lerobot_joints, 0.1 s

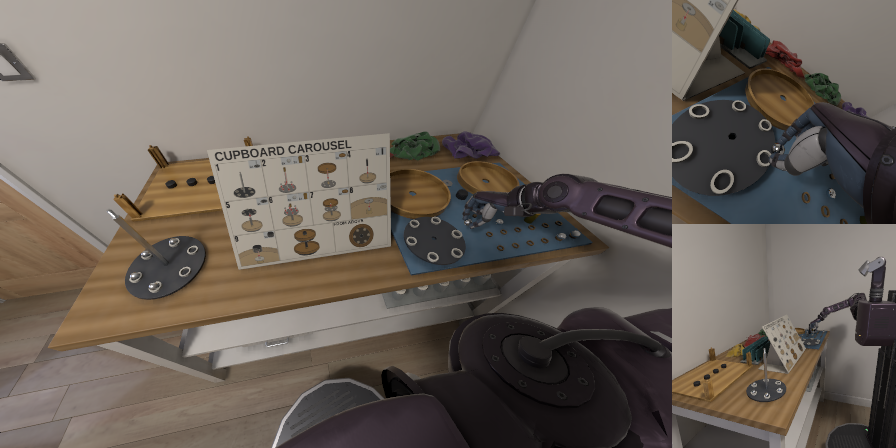R joints 65 115 -87 103 111 -30 -7, 314 -519 97, 6 15 -99, 98 -22 3, 7, tips 13 25 104, 13 52 105, 6 38 52, -8 35 48, -18 34 43. Torso joints 648. Base. Head -26 49. Camera 119 -38 527, 59 -29 -75, -45 -90 0
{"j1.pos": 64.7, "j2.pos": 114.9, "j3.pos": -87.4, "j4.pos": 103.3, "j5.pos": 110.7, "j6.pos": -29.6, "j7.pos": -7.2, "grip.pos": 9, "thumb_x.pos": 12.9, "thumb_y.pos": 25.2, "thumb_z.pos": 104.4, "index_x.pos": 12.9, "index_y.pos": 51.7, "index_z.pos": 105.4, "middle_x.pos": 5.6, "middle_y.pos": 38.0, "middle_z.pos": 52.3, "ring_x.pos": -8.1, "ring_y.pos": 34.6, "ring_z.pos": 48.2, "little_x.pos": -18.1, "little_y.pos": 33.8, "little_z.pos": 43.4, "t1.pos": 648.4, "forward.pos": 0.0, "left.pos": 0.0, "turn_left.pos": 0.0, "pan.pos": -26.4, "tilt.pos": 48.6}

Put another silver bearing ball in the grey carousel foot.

{"j1.pos": 66.0, "j2.pos": 113.6, "j3.pos": -86.1, "j4.pos": 110.0, "j5.pos": 111.7, "j6.pos": -30.4, "j7.pos": -9.2, "grip.pos": 0, "thumb_x.pos": 13.8, "thumb_y.pos": 35.5, "thumb_z.pos": 101.5, "index_x.pos": 14.9, "index_y.pos": 41.0, "index_z.pos": 102.4, "middle_x.pos": 5.6, "middle_y.pos": 38.0, "middle_z.pos": 52.1, "ring_x.pos": -8.1, "ring_y.pos": 34.8, "ring_z.pos": 48.0, "little_x.pos": -18.1, "little_y.pos": 34.8, "little_z.pos": 42.4, "t1.pos": 648.4, "forward.pos": 0.1, "left.pos": 0.1, "turn_left.pos": 0.0, "pan.pos": -26.4, "tilt.pos": 48.6}
